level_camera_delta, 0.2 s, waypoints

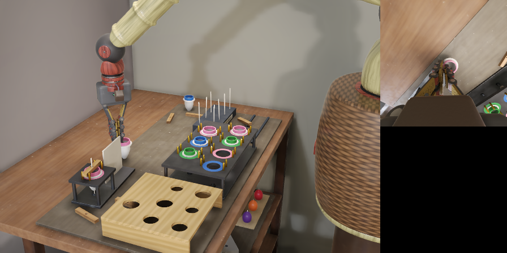R -220 600 1235, 0 100 0, 93 0 38, 3. Base. Camera 687, 0 41 91, 100 0 0

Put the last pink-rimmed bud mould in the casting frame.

R500465501500500500497 B500500500
